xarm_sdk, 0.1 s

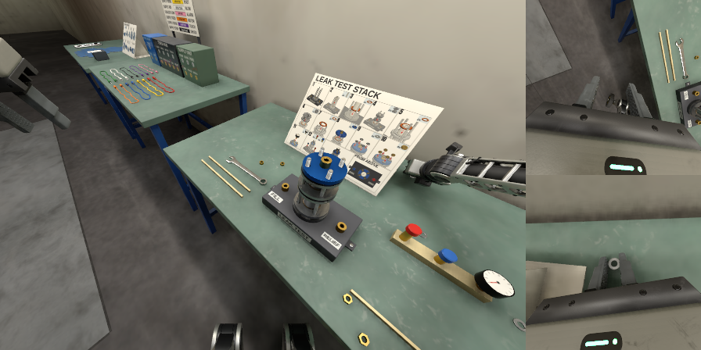R 576 -565 816, 61 -37 -71, -52 -85 0, 21. L 405 392 1122, 27 5 -96, 20 -98 0, 49. Base. Head 0 46. Camera 121 0 1280, 70 0 -72, 0 -100 0
right.set_servo_cartesian([576.3, -565.0, 815.6, -179.8, -45.1, -31.4])
right.set_gripper_position(160)
left.set_servo_cartesian([404.5, 391.7, 1121.8, 179.9, -15.7, 11.6])
left.set_gripper_position(376)
base.move(0.0, 0.0, 0.0)
head.move(-0.1, 45.8)

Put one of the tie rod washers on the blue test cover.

right.set_servo_cartesian([574.8, -565.1, 817.6, -179.8, -45.1, -31.3])
right.set_gripper_position(145)
head.move(0.0, 45.8)
